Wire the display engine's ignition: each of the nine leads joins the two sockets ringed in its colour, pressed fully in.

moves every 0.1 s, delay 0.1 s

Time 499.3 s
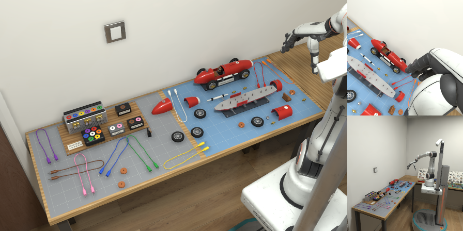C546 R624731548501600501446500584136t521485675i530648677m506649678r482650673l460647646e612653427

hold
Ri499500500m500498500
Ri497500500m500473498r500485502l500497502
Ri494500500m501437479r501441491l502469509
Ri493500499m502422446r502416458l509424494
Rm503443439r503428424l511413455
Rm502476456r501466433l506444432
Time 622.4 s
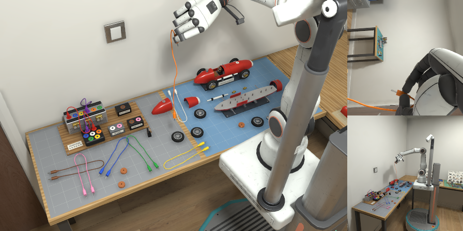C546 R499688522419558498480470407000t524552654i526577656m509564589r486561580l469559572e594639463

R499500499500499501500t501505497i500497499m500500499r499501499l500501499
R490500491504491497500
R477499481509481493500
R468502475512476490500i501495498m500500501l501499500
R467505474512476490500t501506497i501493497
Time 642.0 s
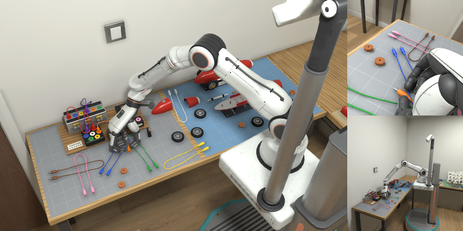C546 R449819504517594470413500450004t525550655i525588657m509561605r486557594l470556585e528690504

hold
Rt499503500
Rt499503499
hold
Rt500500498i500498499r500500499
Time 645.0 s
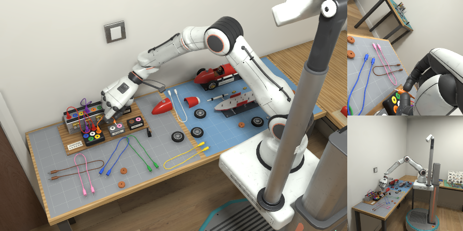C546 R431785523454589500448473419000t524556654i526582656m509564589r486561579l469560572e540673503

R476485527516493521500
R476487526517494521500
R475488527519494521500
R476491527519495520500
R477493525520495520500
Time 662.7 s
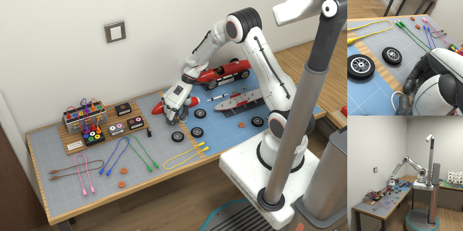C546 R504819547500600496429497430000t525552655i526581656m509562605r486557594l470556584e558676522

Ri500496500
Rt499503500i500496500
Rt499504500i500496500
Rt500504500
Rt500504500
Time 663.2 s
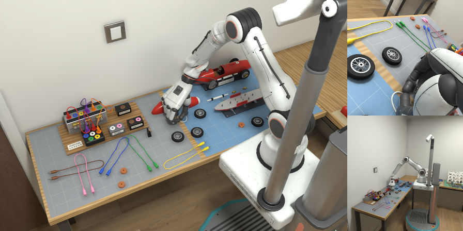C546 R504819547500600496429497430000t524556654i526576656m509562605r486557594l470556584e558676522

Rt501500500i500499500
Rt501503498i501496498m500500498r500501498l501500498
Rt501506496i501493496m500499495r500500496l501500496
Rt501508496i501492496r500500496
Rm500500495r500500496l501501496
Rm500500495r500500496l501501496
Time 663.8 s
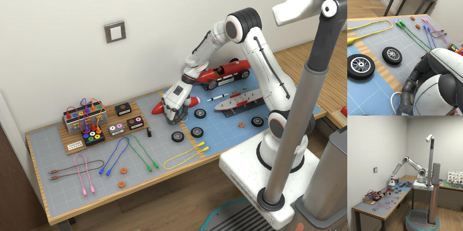C546 R504820547500600496429497430000t525558654i527575655m509561601r486557590l470556580e558676522

Rr500500496
Rm500500496r500501496l500501497
Rm500500496r500501496l500501497
Rm500500496r499501496l500501497
R501500499m500500496r499501496l500501497
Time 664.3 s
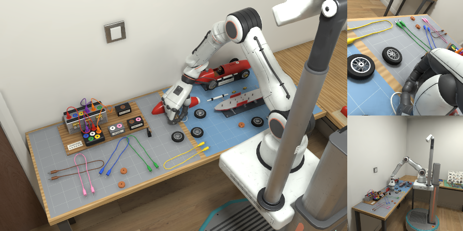C546 R504820547500600496429497430000t525558654i527575655m509562594r486558584l470558575e558676522

R501499499m500501497
R501496499r500502498l499501498
R501493500m500502498
R501491501r500502499
R501490501r499502499l501500500
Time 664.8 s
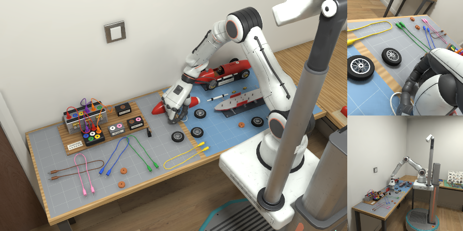C546 R504818547500600496429497430000t525558654i527575656m509563589r486560580l468559572e558675521

R500489501
R500489501
R500490501
R501494501
hold
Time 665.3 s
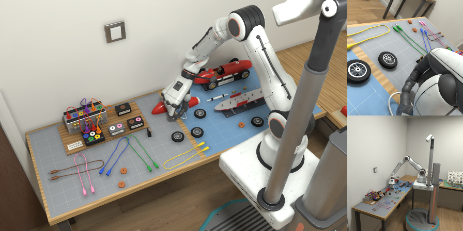C546 R504813548500600496429497430000t525558654i527575656m510564589r485561579l469559572e559672519

hold
R501499499
hold
R501498500
R500493504501502500500
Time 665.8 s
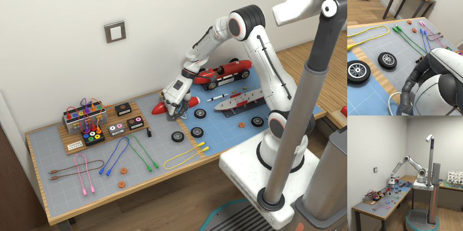C546 R504812548500600496429497430000t525558654i527575656m510564589r485561579l469559572e559672519

R500486508501504501500
R500477513502506501500
R500470518503508501500
R500465520504509501500
R500465518504509501500
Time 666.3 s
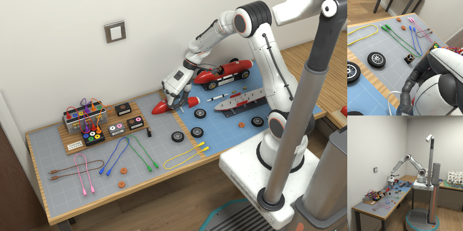C546 R504799556498600501421499439000t525558654i527575656m510564589r485561579l469559572e565665515

R499465516504509501500
R499464515503508501500
R500463513500505501500
R500462513498502501500
R499462512497501501500
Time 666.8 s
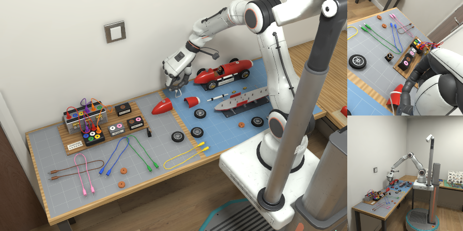C546 R503779565496600504414499449000t524558654i527575656m510564589r485561579l469559572e570658508

R499462511
R499462510498500500500
R499461509498500499500
R499462506498499499500
R498462503498499499500
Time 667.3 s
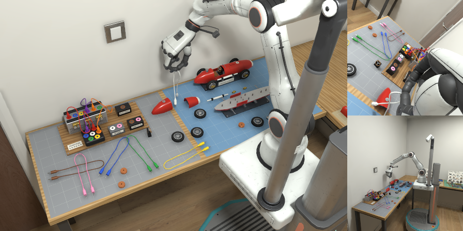C546 R502758570497600500414497449000t524558654i527575656m510564589r485561579l469559572e572655506

R497461498498498498500
R495463491499496497500
R494468482500495498500
R493471474501494499500
R493478468501494500500
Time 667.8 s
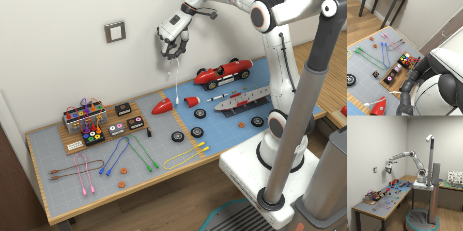C546 R499739563500600500418500443000t524558654i527575656m510564589r485561579l469559572e573651499

R493485464501493501500
R493491463501492501500
R493494462500492500500
R493497461499491500500
R493499460499491500500
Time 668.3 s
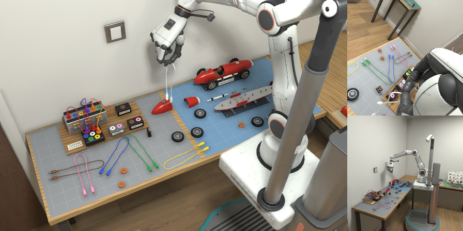C546 R494735541499600502428501430000t525558654i527575656m510564589r485561579l469559572e575646488

R494500460499491500500
R494501460498491500500
R493503462498491500500
R493506463498490500500
R494509463498490499500
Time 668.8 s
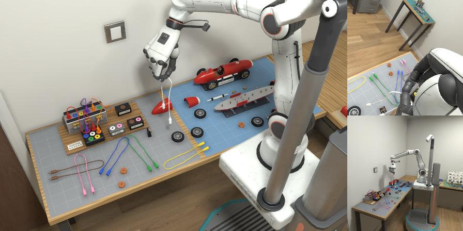C546 R490737520500600501442501418000t525558654i527575656m510564589r485561579l469559572e576644480

R494513465497491498500
R494520470496492497500
R495527477495493497500
R495533487495494496500
R494537494495495495500
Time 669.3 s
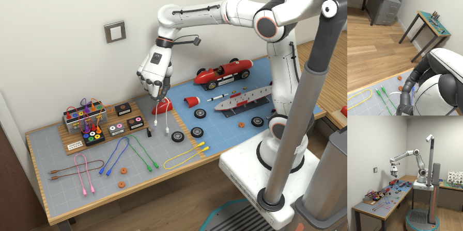C546 R487751507508600495454499411000t525558654i527575656m510564589r485561579l469559572e568646482

R490537496495496496500
R485534495496495498500
R481532493498494499500
R479529491499494499500
R477527490499493500500
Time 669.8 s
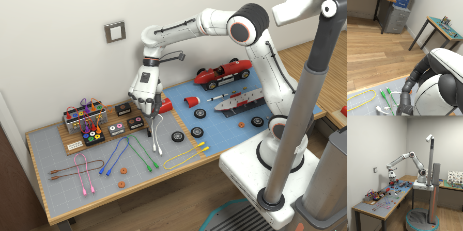C546 R478768504514599490463496407000t525558654i527575656m510564589r485561579l469559572e551657491

R475526489500492502500
R474524489501493503500
R473523489501493502500
R473523489501493503500
R474524489501494503500
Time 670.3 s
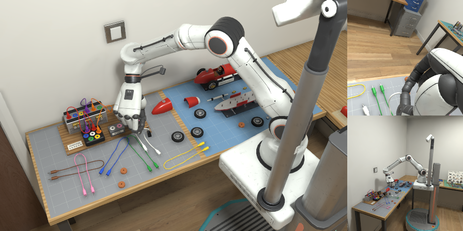C546 R463782498513599492477496403000t525558654i527575656m510564589r485561579l469559572e536670493

R475525489501494503500
R476525491501494504500
R476526491501494504500
R477527491501495504500
R478529492501495504500
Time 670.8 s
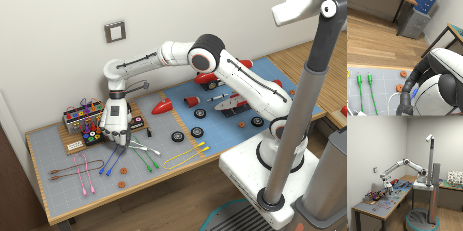C546 R448798492510599495489496401000t525558654i527575656m510564589r485561579l469559572e524686492

R479529493501495504500
R480530493501496504500
R482530494501496504500
R486525496501497504500
R489519497501498503500
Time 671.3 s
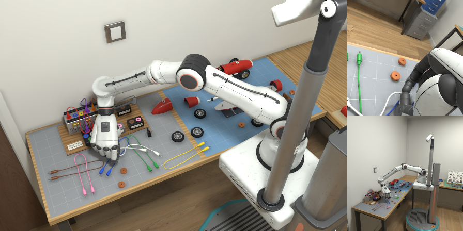C546 R437814489505600497497497400000t525558654i527575656m510564589r485561579l469559572e515704491

R492512498501498503500
R495507499
R499502499
R501500500
R501499500
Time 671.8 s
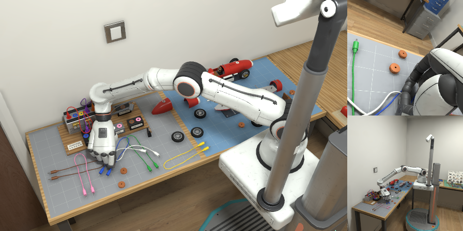C546 R434818488503600497499497400000t525558654i527575656m510564589r485561579l469559572e514709490

hold
hold
Rt501503498i501497498m500500503r500499502l501499502
Rt500495500i499506500m499498510r501496505l501499505
Rt500488501i498513501m499498508r500497512l502496508
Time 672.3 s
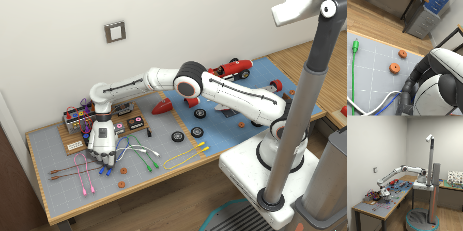C546 R434818488503600497499497400000t525556654i526577655m509562595r486558583l469558575e514709490

Rt500486502i498514501m499499512r500498507l501498506
Rt500491501i499509501r500500504
Rt500497500i500503500m500500507r500500503l500500502
Rl500500502
Rr500500503l500500502
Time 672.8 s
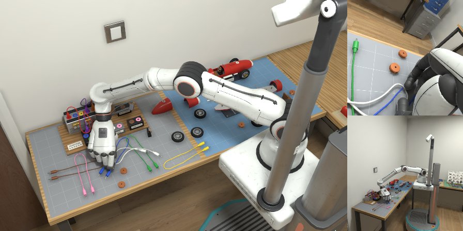C546 R434818488503600497499497400009t525545655i525589656m509562605r486557591l470556581e514709490

Rr500500503l500500503
Rr500500502
R501498500
hold
R501497500
R501496499
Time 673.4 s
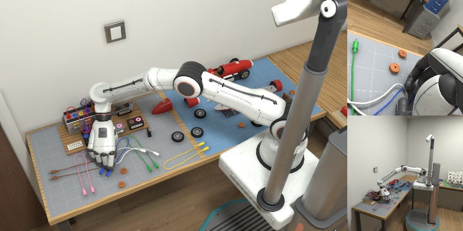C546 R434818488503600497499497400009t525545655i525589656m509562605r486557594l469556584e514708490

R501492499
R502488500
R502482500
R501478500
R501484499
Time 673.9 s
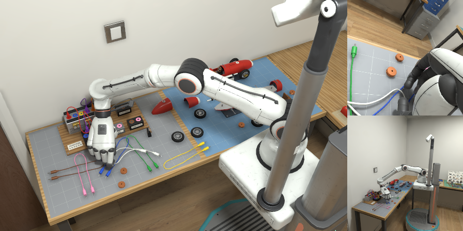C546 R434811488502600498499498400009t525545655i525589656m509562605r486557594l469556584e515703490

hold
hold
R501499500
hold
hold
R509495503500504498500
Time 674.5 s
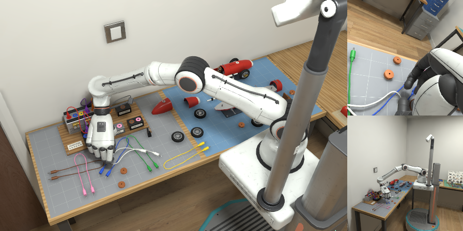C546 R434810488503600497499497400009t525545655i525589656m509562605r486557594l469556584e515703490

R519491507499508495500
R529490511499510492500
R537494514498512489500
R540497515498513489500
R541499516498514489500
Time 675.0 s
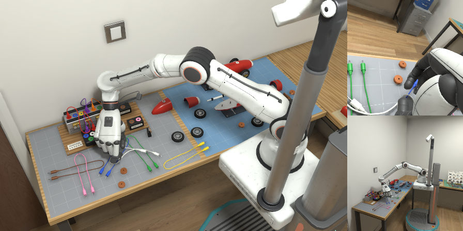C546 R449807494515599494481497402009t525545655i525589656m509562605r486557594l469556584e522692495

R541500515498514489500
R539502515497514489500
R531503512498512490500
R520504507499508492500
R510502503500504496500
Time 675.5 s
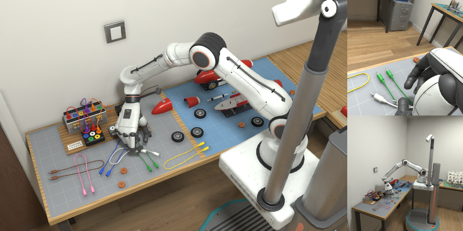C546 R469808501531594484456499410009t525545655i525589656m509562605r486557594l469556584e528686501

R504500501500501499500
hold
hold
R506501497
R512505493500501500500
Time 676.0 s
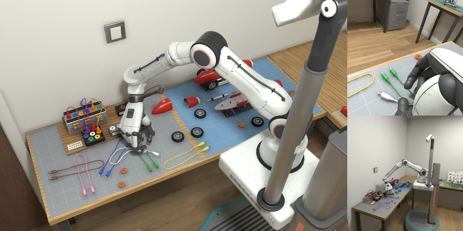C546 R470809501533593483454500411009t525545655i525589656m509562605r486557594l469556584e529686501

R517512491500503500500
R519518490500504500500
R514519493500503500500
R507515496
R503510498
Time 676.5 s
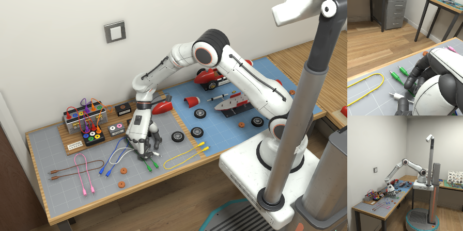C546 R478817497532593481450500413009t525545655i525589656m509562605r486557594l469556584e529685502

R502505499
R501502500
hold
hold
Rt500502500i500497500
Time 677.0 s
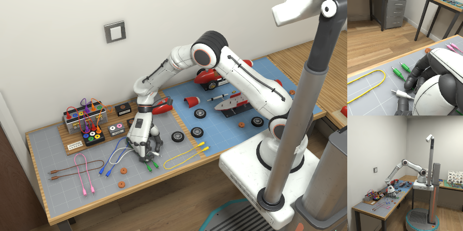C546 R478819497532593481450500413009t525545655i525589656m509562605r486557594l469556584e529686502

Rt499504500i500495500
hold
Rt499504500i500495500
Ri501495500
Rt500503500i501495500
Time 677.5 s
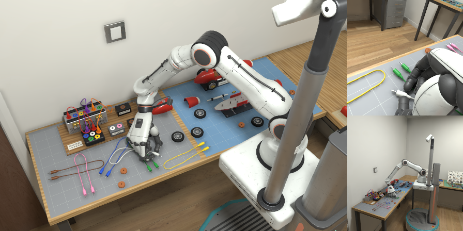C546 R478819497532593481450500413003t524549654i525584657m509562605r486557594l469556584e529686502

Rt500503500i501495500
Rt500503500i500495500
Rt500498500i500498500
Rt500503499i500496498m500500499r500500499
Rt500507497i501493496m500500496r500500496l501500497
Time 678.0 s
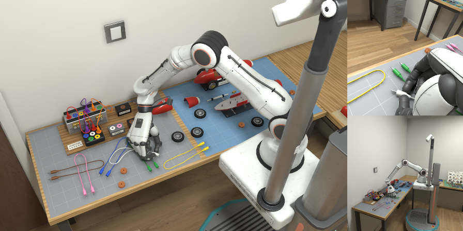C546 R478819497532593481450500413000t525550655i526579657m509562605r486557594l469556584e529686502

Rt501510496i502491495m500499495l501501496
Rt501508497m500500495r500500496
Rt501505498i501496498m500500495r500500496l501501496
Rt501503499i500497499m500500496r500500496
Rm500500496r500501496l500501497
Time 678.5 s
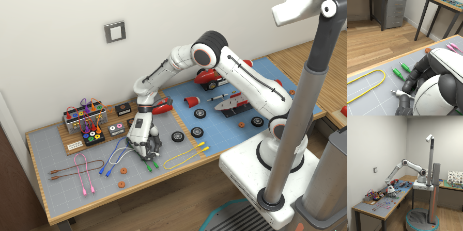C546 R478819497532593481450500413000t525552654i527578656m509561598r486557588l470557579e529686502

Rt500503499m500501496r500501496l500501497
R501498500
R501490500r499502498
R501481500499501502500
R502477502495507508500
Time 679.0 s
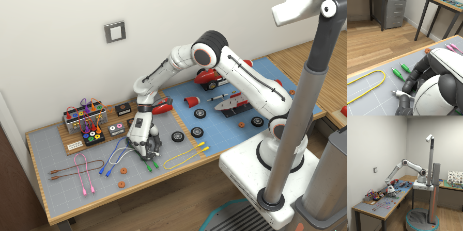C546 R478817497532593481450500413000t524551654i526578657m509562594r486559583l470558575e531684502

R502480504490514515500
R501482506489518518500
R498483506491519519500m500500501r500500501l501499501
R495484505493520520500m500500502
R492484505496521520500m500500503r500500502l501499502
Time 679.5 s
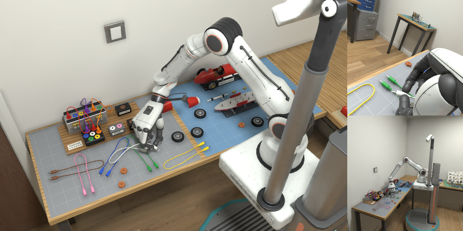C546 R475806498496593463433470432000t524552654i526578657m509562594r486559584l470558576e543674508

R489485506500521519500r500500502
R485486505503520519500m500500502l500499502
R482486505508520518500
R479486506512520516500r500500501
R476487505516518514500
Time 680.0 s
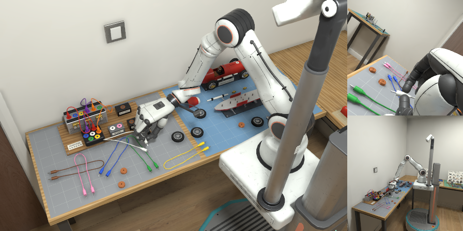C546 R462797503449584483426447458000t524552654i526578657m509562597r486559586l469557578e548666503

R473489505520517512500
R471490505523515510500
R470490506524514508500
R469491506525514505500
R468492506526514503500
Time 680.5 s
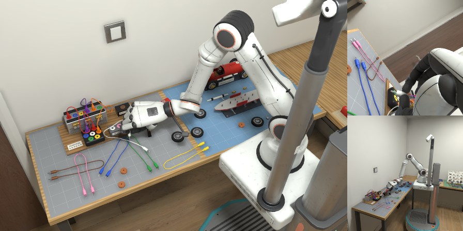C546 R447791509437573527424450458000t524552654i526578657m509562597r486559587l469556579e543663489

R467493506525514501500
R466494506525515500500
R463494507525516498500
R462495507523517497500
R463495507519519495500
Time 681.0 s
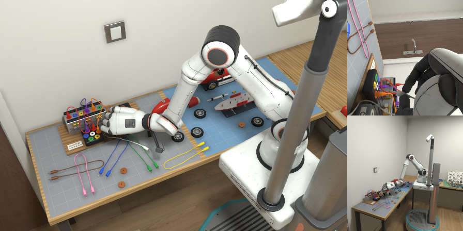C546 R428787515452550572412469463000t524552654i526578657m509562597r486559587l469556579e530669473

R463496507517521494500
R465496505512522493500
R468498505507522493500
R474498504502519493500
R483499502499514494500
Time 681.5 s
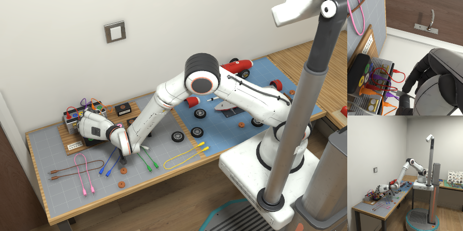C546 R412785521492536593401487497000t524552654i526578657m509562597r486559587l469556579e518685462

R490498499498509496500
hold
Rm500500501
Rm500500499r500500499
Rm500500498r500500498l501501498
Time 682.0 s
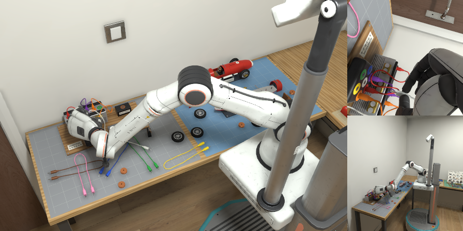C546 R409785521505538592401493508000t524552654i526578657m509562597r486559587l469556579e516689460

Rm500501497r500501497
R501501500501500499500l501501498
R501506500502500497500
R501514499504500494500
R500523499506500492500
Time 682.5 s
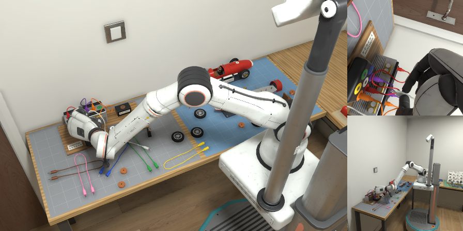C546 R409788521507535593400497508000t524552654i526578657m509563594r486559584l470558576e514692460

R500526499505500493500
R501521499
R502512499
R502508500m500499501r499500500
R501506500
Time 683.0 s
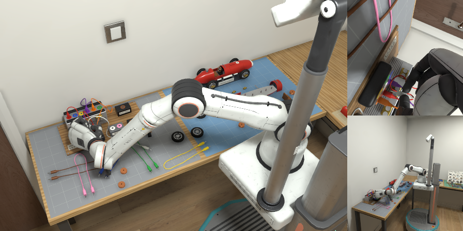C546 R409798521509530595400503509000t524552654i526578657m509563594r486559584l470558576e510701459

R501505500m500499500
R501502500m500500499
hold
hold
hold
